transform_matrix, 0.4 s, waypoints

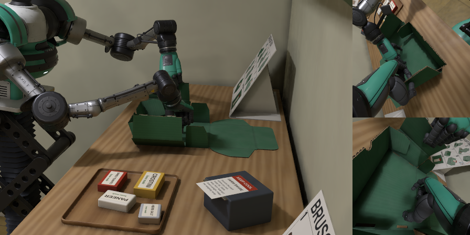R 566 -57 16, 10 -2 -100, 20 98 0, 45, tips 13 7 123, 15 90 124, 6 44 74, -10 40 66, -21 39 60. L 514 96 117, 13 39 -91, -13 92 38, 0, tips 17 -35 107, 20 -49 103, 6 -49 66, -11 -43 56, -22 -42 51. Base. Camera 770 -1414 533, -14 94 -32, 99 16 2
right matrix: -0.975 0.200 0.097 0.566 0.199 0.980 -0.018 -0.057 -0.099 0.001 -0.995 0.016; gripper: 0.045; thumb: 0.013 0.007 0.123; index: 0.015 0.090 0.124; middle: 0.006 0.044 0.074; ring: -0.010 0.040 0.066; little: -0.021 0.039 0.060
left matrix: -0.983 -0.125 0.135 0.514 -0.063 0.918 0.392 0.096 -0.173 0.377 -0.910 0.117; gripper: 0.000; thumb: 0.017 -0.035 0.107; index: 0.020 -0.049 0.103; middle: 0.006 -0.049 0.066; ring: -0.011 -0.043 0.056; little: -0.022 -0.042 0.051
base: 0.000 0.000 0.000

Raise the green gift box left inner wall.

right matrix: -0.977 0.198 0.080 0.566 0.196 0.980 -0.031 -0.060 -0.085 -0.015 -0.996 -0.001; gripper: 0.030; thumb: 0.013 0.015 0.123; index: 0.017 0.079 0.125; ring: -0.010 0.041 0.066
left matrix: -0.984 -0.123 0.129 0.516 -0.069 0.930 0.362 0.122 -0.165 0.347 -0.923 0.094; thumb: 0.017 -0.035 0.106; middle: 0.006 -0.048 0.066; little: -0.021 -0.042 0.051
